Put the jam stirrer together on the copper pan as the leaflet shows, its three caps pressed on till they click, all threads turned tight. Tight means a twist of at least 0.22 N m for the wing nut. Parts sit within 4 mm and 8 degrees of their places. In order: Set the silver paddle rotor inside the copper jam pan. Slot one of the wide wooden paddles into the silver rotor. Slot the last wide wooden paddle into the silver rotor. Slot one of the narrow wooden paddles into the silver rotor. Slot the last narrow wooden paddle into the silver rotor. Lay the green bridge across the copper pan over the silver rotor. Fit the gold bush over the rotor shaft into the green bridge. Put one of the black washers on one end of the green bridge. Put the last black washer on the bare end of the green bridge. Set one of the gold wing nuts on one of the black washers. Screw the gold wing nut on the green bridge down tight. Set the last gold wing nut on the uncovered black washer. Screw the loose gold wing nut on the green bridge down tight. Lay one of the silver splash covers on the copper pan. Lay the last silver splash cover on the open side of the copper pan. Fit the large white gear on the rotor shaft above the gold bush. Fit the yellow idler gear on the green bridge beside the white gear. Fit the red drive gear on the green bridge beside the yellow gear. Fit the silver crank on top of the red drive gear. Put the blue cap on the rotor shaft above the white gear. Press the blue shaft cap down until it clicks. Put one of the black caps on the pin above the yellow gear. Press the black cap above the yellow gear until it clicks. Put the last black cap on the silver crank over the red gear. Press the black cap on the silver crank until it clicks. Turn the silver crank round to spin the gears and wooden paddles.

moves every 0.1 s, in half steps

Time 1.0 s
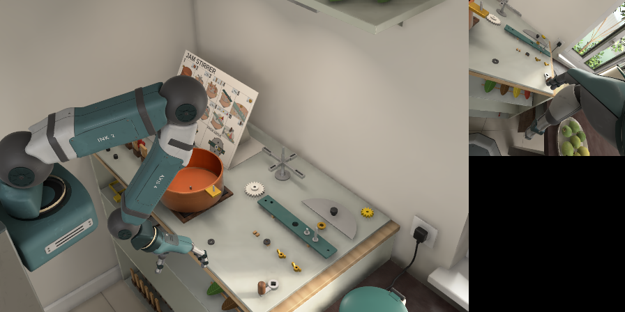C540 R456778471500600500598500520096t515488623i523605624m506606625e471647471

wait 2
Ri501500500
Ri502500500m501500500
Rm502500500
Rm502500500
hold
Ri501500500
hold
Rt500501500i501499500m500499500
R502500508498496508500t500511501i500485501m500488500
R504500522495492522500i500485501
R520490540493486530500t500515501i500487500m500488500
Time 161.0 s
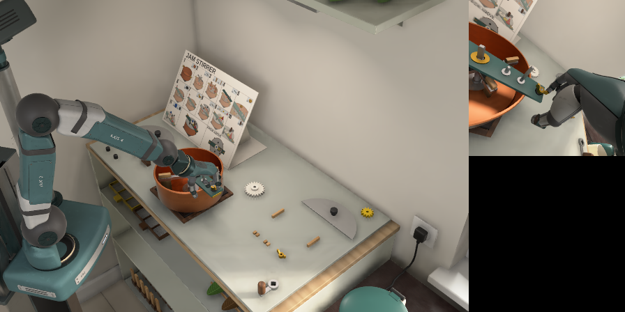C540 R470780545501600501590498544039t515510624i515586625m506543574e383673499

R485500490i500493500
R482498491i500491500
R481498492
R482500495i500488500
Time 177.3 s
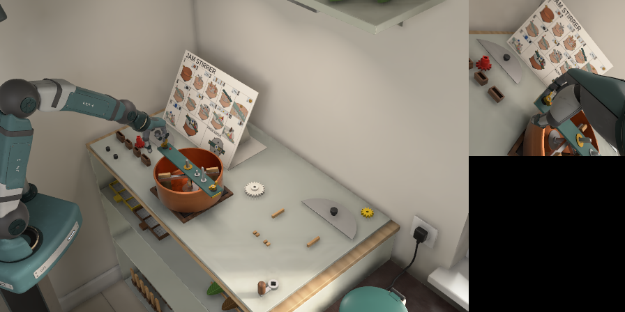C540 R427780605501600501566498575036t515510624i517580626m506543574e362679525

R524500481500506500500i499506500
R515500472500506500500i498505500
R503500468
R493500467500504500500i498501499
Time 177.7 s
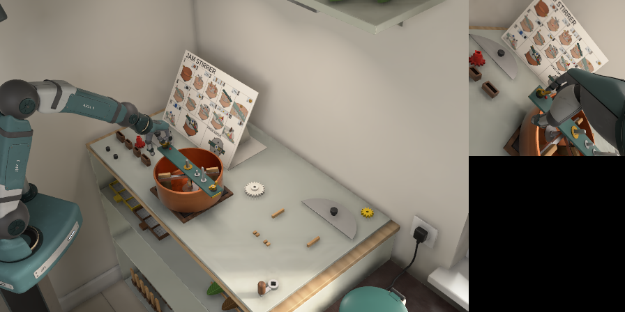C540 R429780600501600501569498573040t515510624i516587626m506543574e362678523

R483500473500502500500
R475500480500500500500i498496499
R471498491500496500500i499494500
R470498502500494500500i500491500
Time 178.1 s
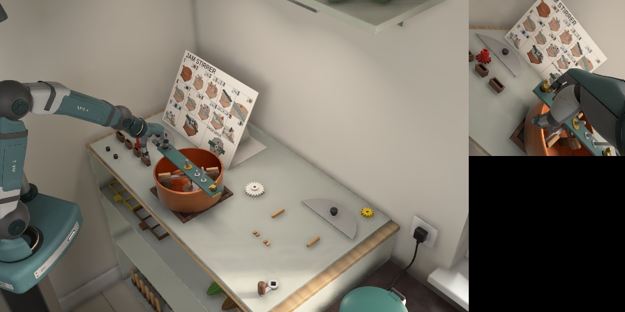C540 R425780597501600502568498573041t515510624i512589624m506543574e359676520

R473498517500492500500i502490501
R478502529499492502500i503491501
R487502536i503494500
R499502536500494500500i503496500
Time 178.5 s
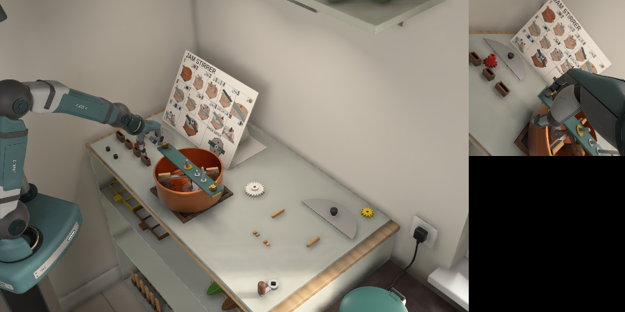C540 R422780601501600501566498575035t515510624i515577625m506543574e359677522

R511502531500496500500i502500500
R523502521500500500500i501504501
R529502509500504500500i501506501
R530500498500506500500i500508501
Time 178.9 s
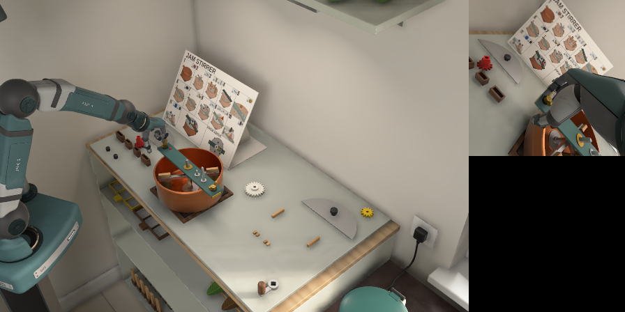C540 R427780605501600501566498575035t515510624i517577626m506543574e361678525

R526500485500506500500i499507500
R518498475500506500500i498507500
R508500468500506500500i498506500
R498500465
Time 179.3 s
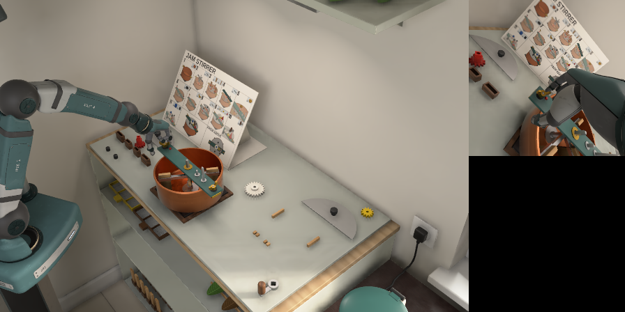C540 R429780600501600501569498572039t515510624i516587626m506543574e362678524

R486500470i498500499
R476500476
R471500487500498500500i499495499
R470498497500494500500i500493500
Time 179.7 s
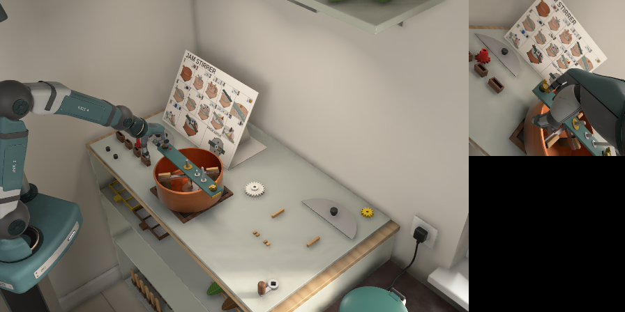C540 R426780597501600502569498572042t515510624i514591624m506543574e359676521

R471498512500494500500i501491501
R476500524500492500500i502490501
R484500535i503492501
R494502537499494502500i503495500
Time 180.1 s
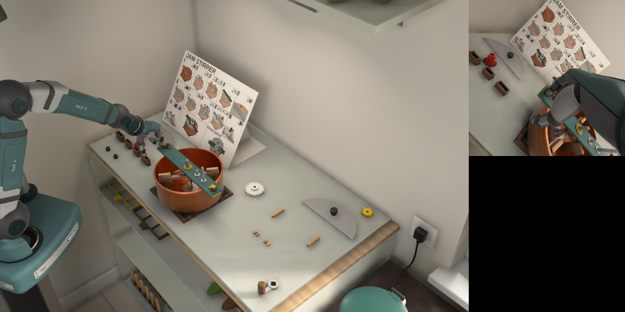C540 R423780601501600502566498575035t515510624i514578625m506543574e358676521

R507502533i503499500
R520502526500500500500i502503500
R529500513500502500500i501505501
R530500503500504500500i500507501
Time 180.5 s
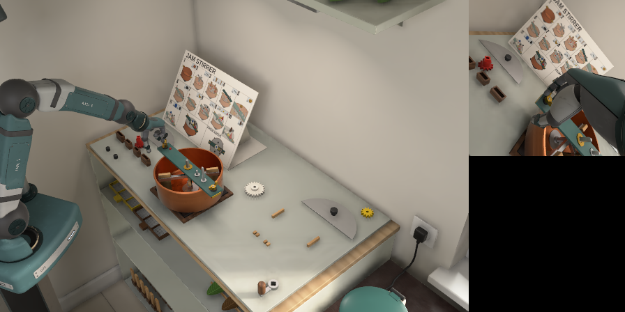C540 R426780605501600501566499575035t515510624i517577625m506543574e361678525

R526500489500506500500i499508500
R521500477500506500500i499507500
R511500470500506500500i499507500
R503500468i498504500
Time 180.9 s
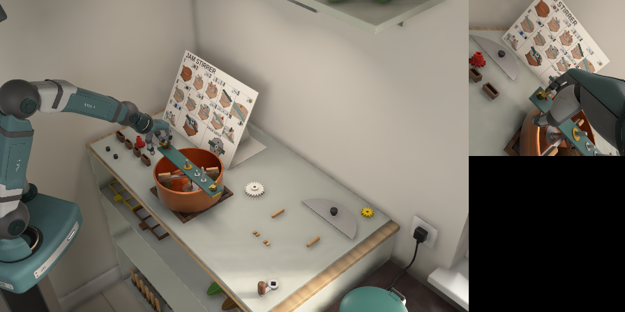C540 R429780601501600501569499572039t515510624i517586626m506543574e362678524

R501498478
R500500487
Ri498497499
R502500496i499495499
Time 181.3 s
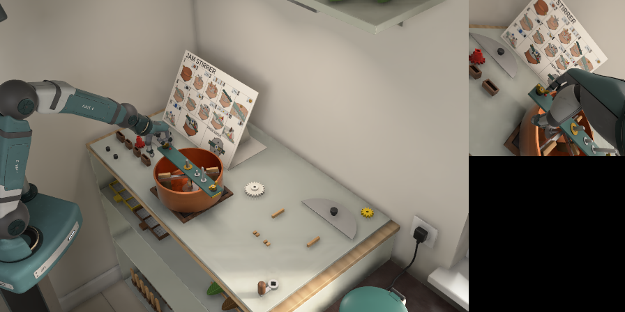C540 R429780599501600501569499572040t515510624i515588625m506543574e361678523

hold
Ri500494500
R492498489
R482498483i500494501
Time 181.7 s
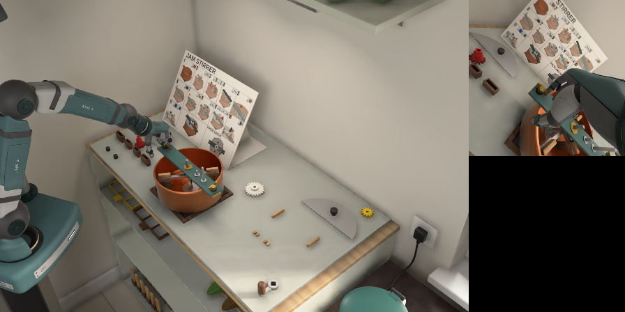C540 R429780598501600501569499572039t515510624i515586625m506543574e361678522

R473498483
R468500492500496500500i500493500
R470500505500494500500
R473500517500494500500
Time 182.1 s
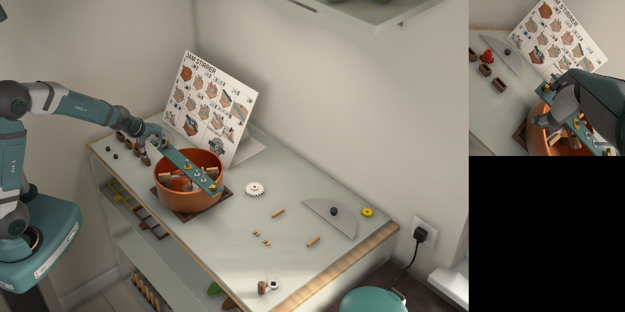C540 R424780597501600501568498574037t515510624i514581625m506543574e358676520

R481500526500494500500i502496500
R490500531500494500500
R503500533i502500501
R511500531500498500500i501503501
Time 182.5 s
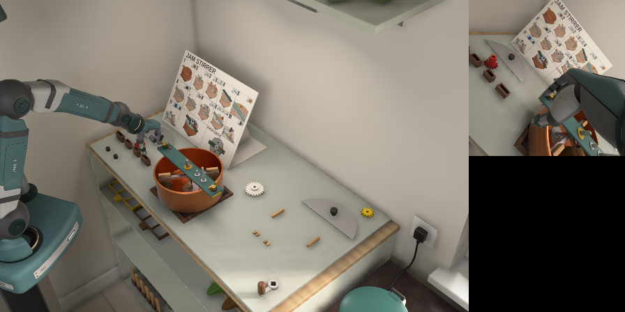C540 R423780603501600501565498576034t515510624i515576625m506543574e359677522

R516502522i501505501
R518502512i500506500
R520500506500502500500i500507500
R520500501500504500500i500508500
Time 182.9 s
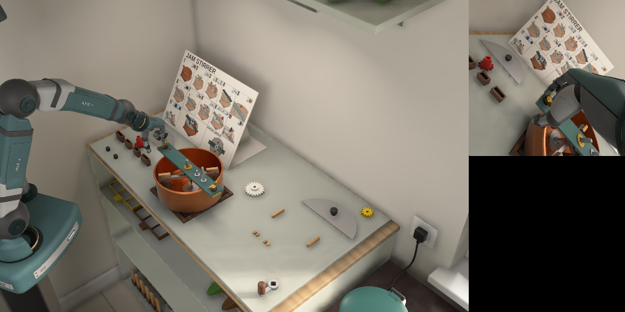C540 R426780605501600501566499575036t515510624i516580626m506543574e361678525

R520500497
R518500491500504500500i499506500
R514500487500504500500
R513500484500504500500i498504499
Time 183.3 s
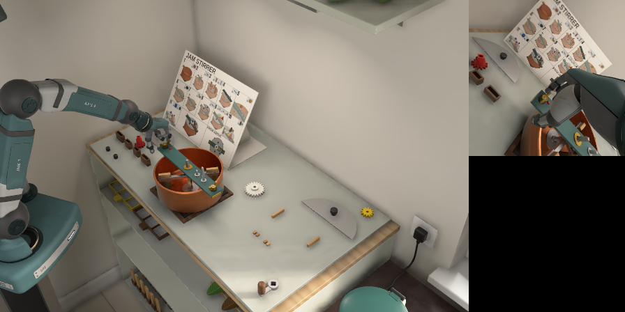C540 R429780604501600501568499574039t515510624i516585626m506543574e363679525

R510500481500504500500
R507500479500504500500i498500499
R501498478
R497498480500502500500i499496500
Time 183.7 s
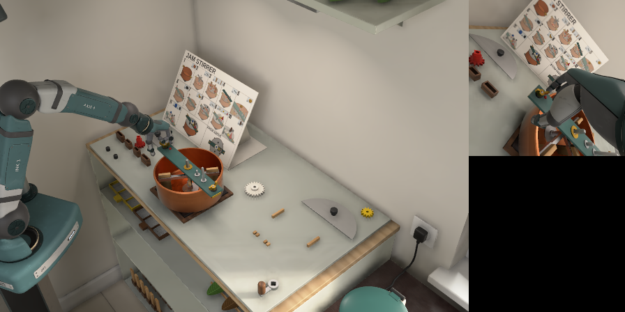C540 R430780600501600501569499572040t515510624i515588625m506543574e362678524

R497500485
R499500493i500494500
hold
Ri500494501
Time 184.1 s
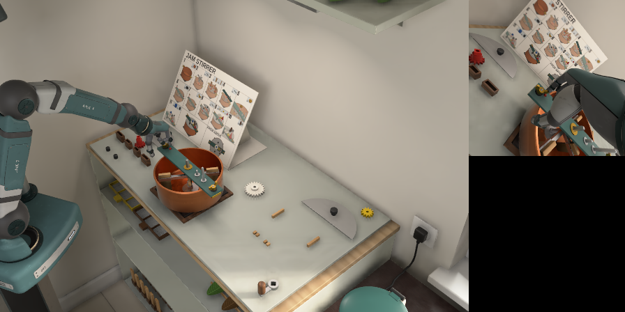C540 R430780599501600501569499572039t515510624i515586625m506543574e362678523

hold
R497500494i500494501
R492500489i501493500
R489500487
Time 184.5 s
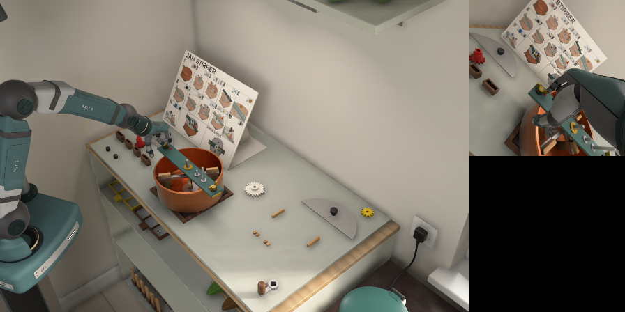C540 R429780598501600501569498572039t515510624i514586626m506543574e361677522

R489500487i501492500
R485500490
R484500492i501491500
R481500492500498500500i501489499
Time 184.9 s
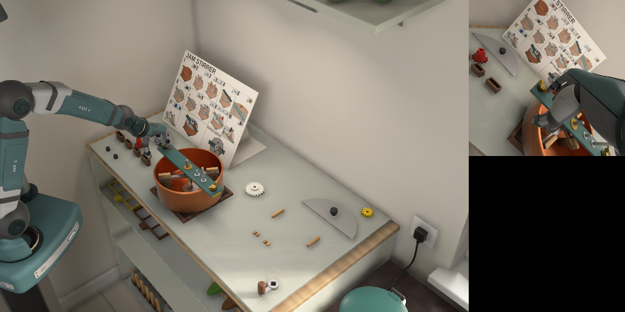C540 R427780596501600501570498572040t515510624i514588625m506543574e360677521

R480500494i502488499
R483500498i502486499
Ri503484500
Ri503482500
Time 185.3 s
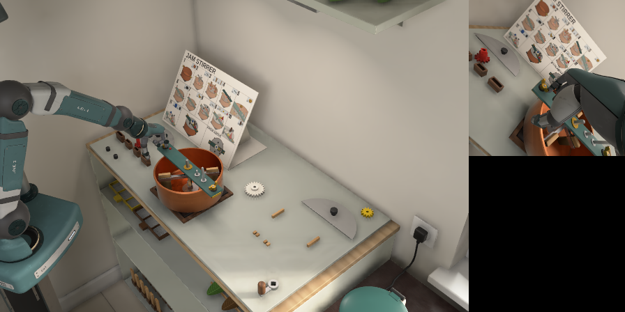C540 R426780596501600502569498572041t515510624i513589625m506543574e359676520

Ri504481500
Ri504480500
Ri504480499
Ri504479499
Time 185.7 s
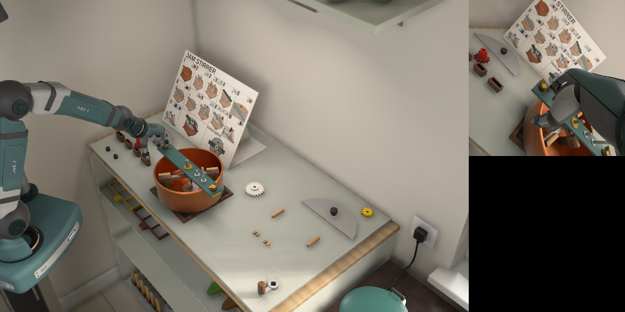C540 R426780596501600502569498572040t515510624i514587625m506543574e359676520

R484500501498496499500
R476500503i503478498
R471500507500494500500i503478498
R471500512500494500500i504478498
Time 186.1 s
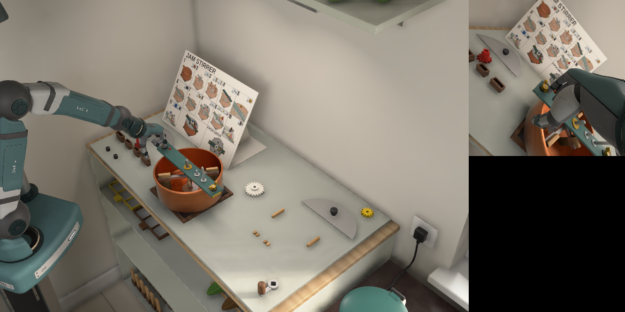C540 R425780597501600502568498573039t515510624i512586625m506543574e358676520

R471500516i505478498
R470500518498492499500i506477498
R469500520498492499500
hold
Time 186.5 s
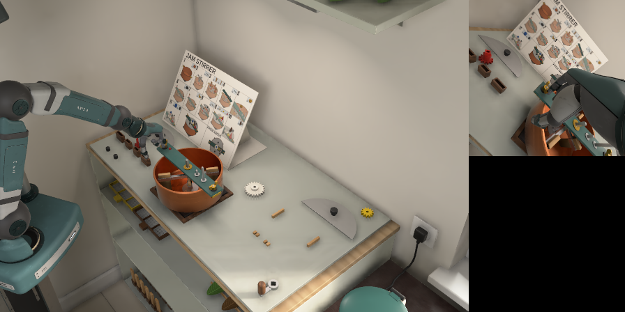C540 R425780597501600502568498573037t515510624i513583625m506543574e358676520

Ri507479498
hold
Rt500502500i506482498
R478498511498494499500t500509500i503490500
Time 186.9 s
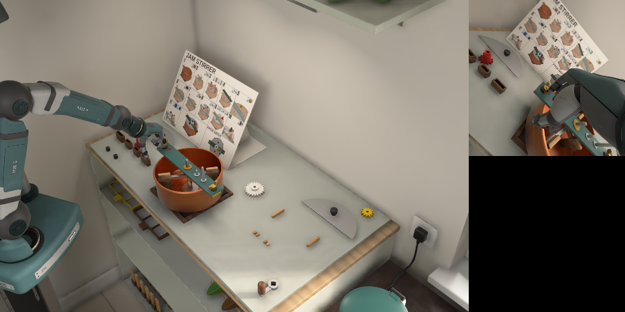C540 R425780597501600502568498573037t515511624i513583625m506543574e358676520

R488498505498498499500t500504500i503493500
R497496501498500499500t500504500i502494500
R509494496498500499500t500503500i502495500
R509474496498500499500i502495500
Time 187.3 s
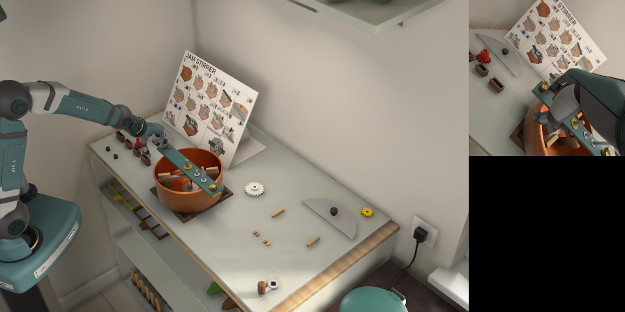C540 R426780597501600501569499573030t515516625i514580625m506543574e359676520

R504450497500500500500t500503500i501495500
R498452499t500505499i501493499m500500499
Rt500501500i500498500m500501500
Rt501507499i501493499m500500499
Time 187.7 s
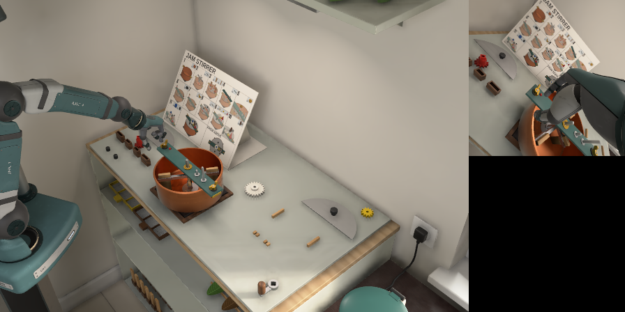C540 R426772596501600501569499572023t515520624i515574625m506544574e356675517

R501500503t500499501i500501501m500500501
Rt500498500i500502500m500499500
Rt500494501i500507502m500500503
Rt500487502i501513502m499500516
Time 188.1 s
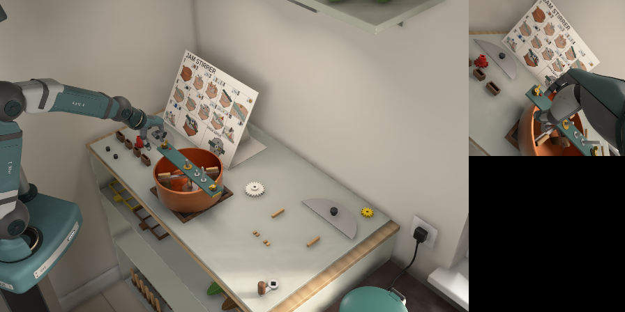C540 R426772596501600501569499572026t515519625i515577626m506543575e356675517

Rt500478501i504523501m498518539
Rt500473498i506523499m499551547
Rt500478497i506519497m499557535
Rt500487497i505510497m502542515
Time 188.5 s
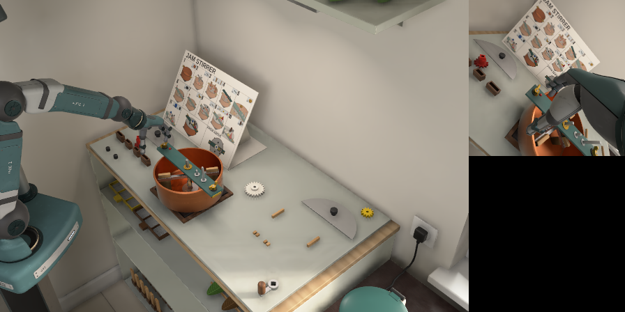C540 R426772596501600501569499572091t515491624i521603625m505591626e356675517

Rm502524501
hold
Ri501503499
hold
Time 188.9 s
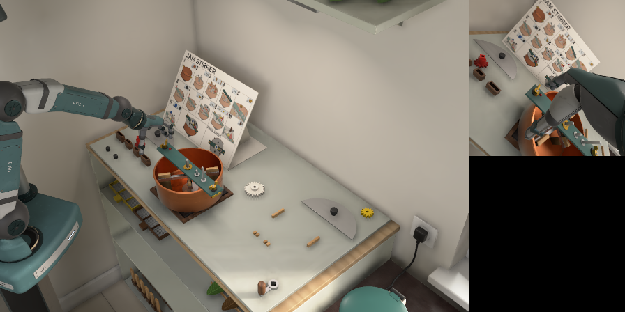C540 R426772596501600501569499572096t515488623i523603625m506606625e356675517

R497504510500498500500t500512502i501495500m500493500
R492518545500492500500t500517501i500489500m500488500
R487532584500486500500m500488500
R486542603500484500500t500511500m500488500
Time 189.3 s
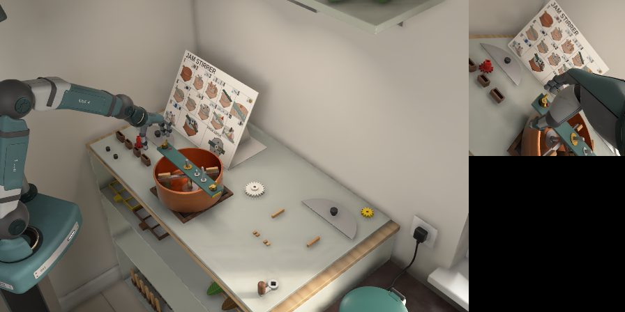C540 R425776607501600501564499577074t515504624i523592626m506595625e359677523

R483546604500484500500t500513500i500493499m500488500
R480546602500486500500t500515500i500489500m500488500
R480546605500486500500i500488500m500488500
R480546605500488500500t500503500i500488500m500489500
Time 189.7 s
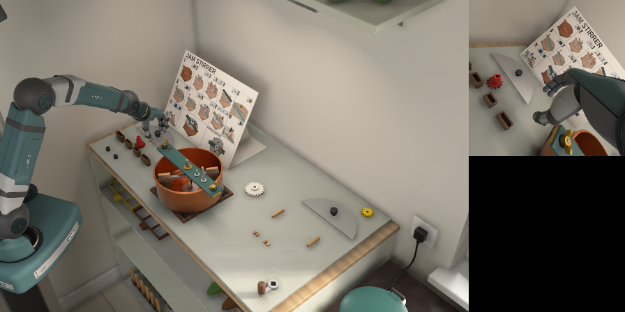C540 R422786628500600500556500583047t515518624i523581625m506580625e366686538

R481546603500488500500t500502500i500495500m500495500
R481546603502488501500i500495500m500496500
R480546605502488501500t500504500i500498500
R480546605502490501500t501514498i500493499m500492498
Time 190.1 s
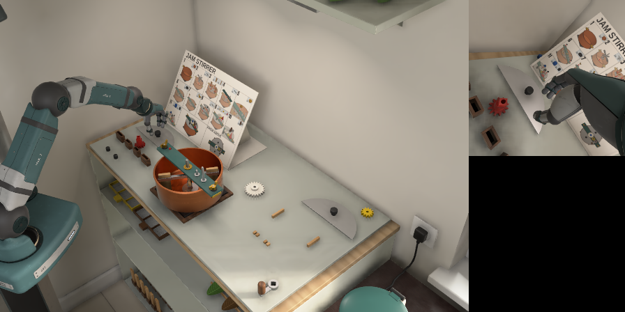C540 R418795649500600499549501587040t515520624i523575625m506575625e369698553

R484540594502490501500t500505499i500497499m500497499
R490526558t500498500i501500500m500501500
R495508522i500502501m500503501
R496498503503500499500
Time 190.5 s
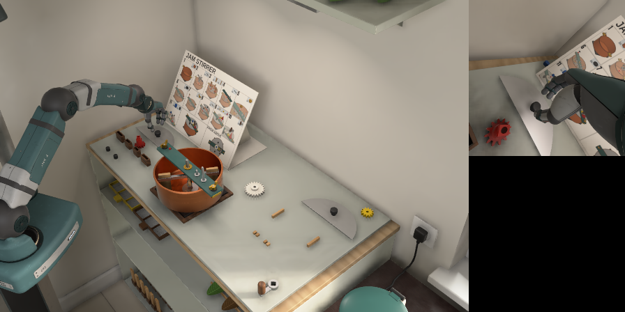C540 R417800659499600500546501589037t515521624i524574626m506574625e371708561

hold
R500500500
R500504500
R501524498
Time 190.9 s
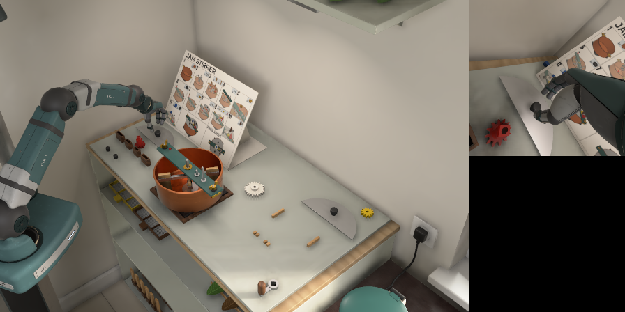C540 R416800659500600500546500589038t515520624i524574626m506574625e371708561

R503544499
R503546499
R501532498
R499516497
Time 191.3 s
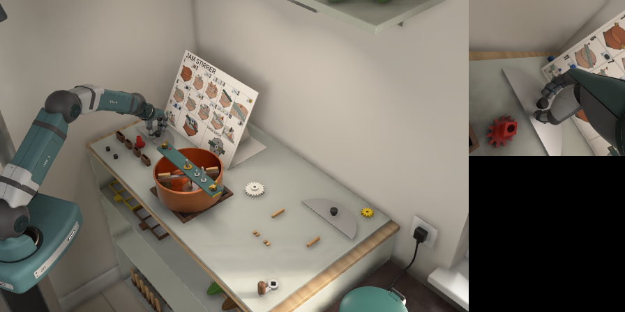C540 R417808659500600500546500589038t515520624i524574626m506574625e372712563

hold
R500500500
hold
Rt500505500i500494499m500495500
hold
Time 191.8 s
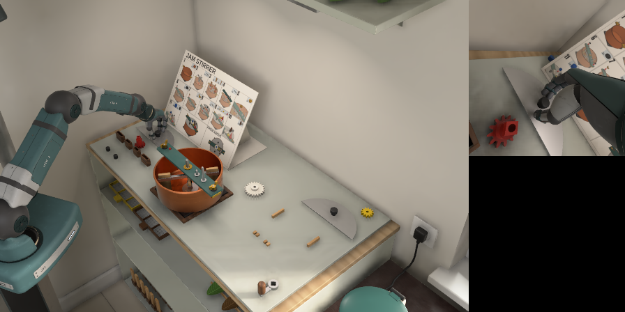C540 R417809659500600500546500589034t515522624i524571625m506572625e372712564

Rt500505500i500494500m500495500
Rt500504500i500496500m500495500
Rt500504500i500496500m500495500
Ri500495500m500495500
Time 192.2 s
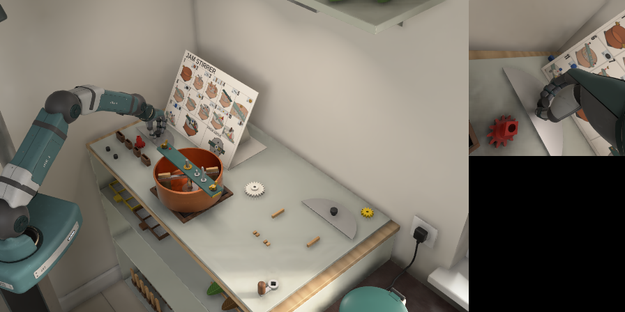C540 R417809659500600500546500589023t515527624i524565625m506565625e372712564

Rt500504500i500495500m500495500
Rt500504500i500496500m500495500
Rt500504500i500495500m500498500
Rt500505499i500498499m500498499
Rt501514496i499494498m500494497
Rt502522492i498491496m499490495
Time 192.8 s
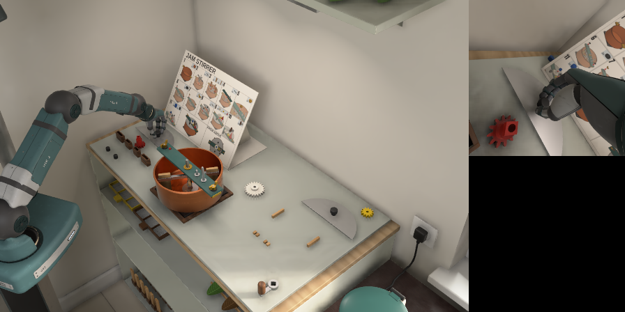C540 R417809659500600500546500589017t515529624i524561625m506562625e372712564

Rt502522492i498490496m499489495
Rt502522492i498488496m499488495
hold
hold
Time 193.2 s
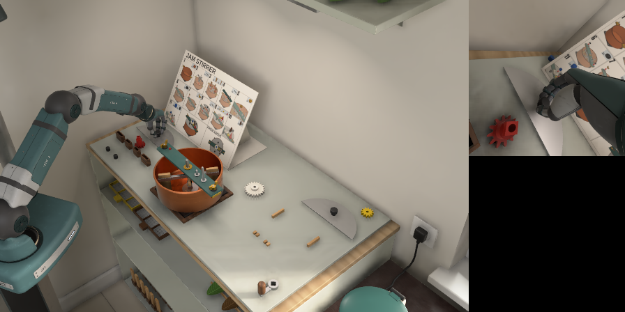C540 R417809659500600500546500589015t515531624i524561625m505561625e372712564

R500492496
R502458483
R503424465500502500500
R502406449500504500500
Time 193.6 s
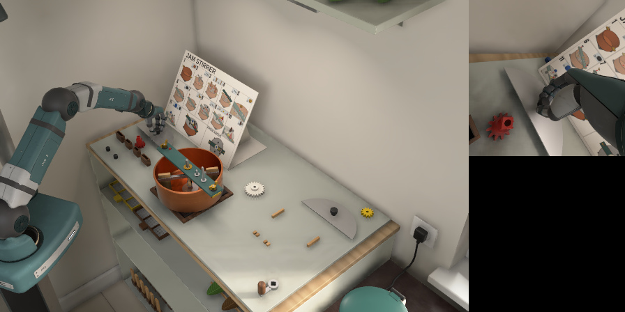C540 R417802656500600500546500589015t515531624i524561625m505561625e371706560

R502408440500506500500
R504412437500506500500
R503414434500506500500
R504418429499506502500
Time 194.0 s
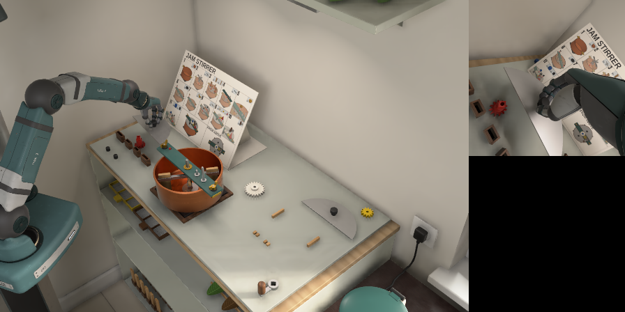C540 R417784643500600501550499587015t515531624i524561625m505561625e367692547

R505424423499508502500
R506436417499508502500
R505444410499510502500
R505450405500510500500
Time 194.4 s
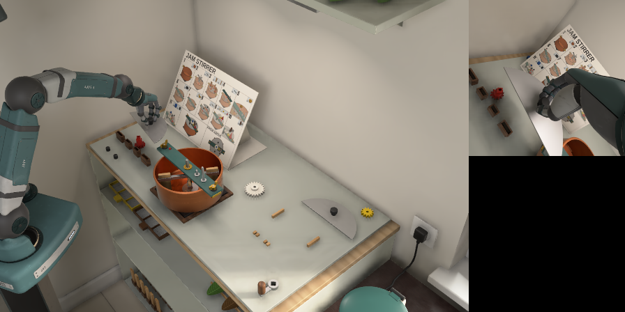C540 R418771627500600501555500583015t515531624i524561625m505561625e361682533

R506452404498510499500
R507454402497512501500
R507458411499512502500
R505472444
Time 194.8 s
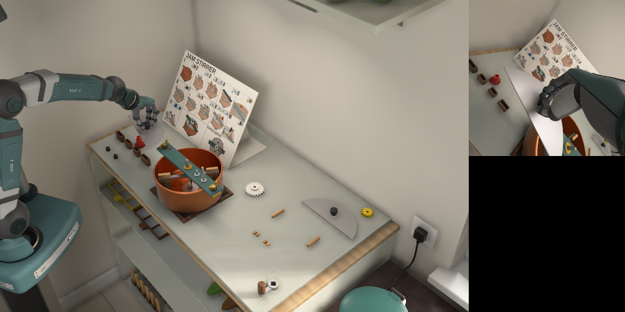C540 R419762608500600501562500579015t515531624i524561625m505561625e354675519

hold
R504498497497500501500
hold
R501498498
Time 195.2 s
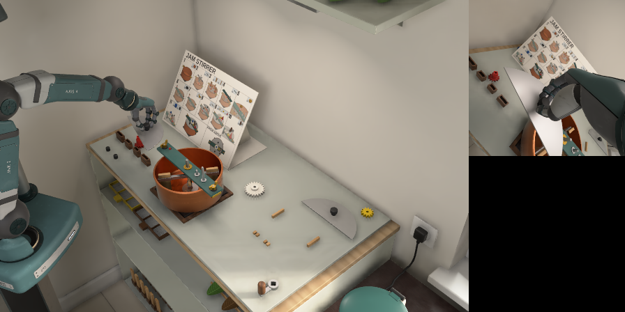C540 R419760605500600500563500578015t515531624i524561625m505561625e353674517

B500500499
B502500491
B506500477
R502498496 B510500460
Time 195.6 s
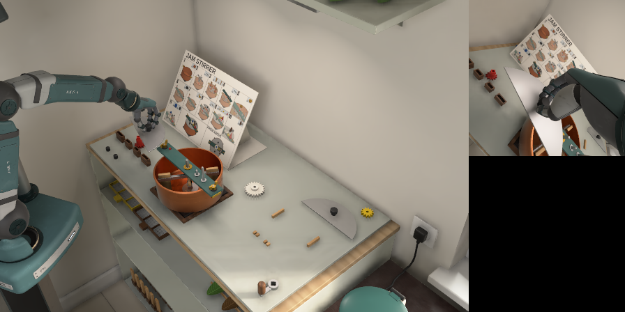C540 R422760603500600500565500576015t515531624i524561625m505561625e354674516

R505498496 B513499446
B515499434
B516499428
B517499425
